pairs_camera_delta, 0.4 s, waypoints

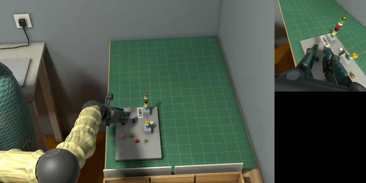R -64 105 1735, 47 11 88, 79 38 -47, 25. Camera 1315, -4 -74 -67

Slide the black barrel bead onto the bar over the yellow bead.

position x=+5 y=+14 z=+23 rotation rx=+0.1 ry=-1.1 rz=-1.2
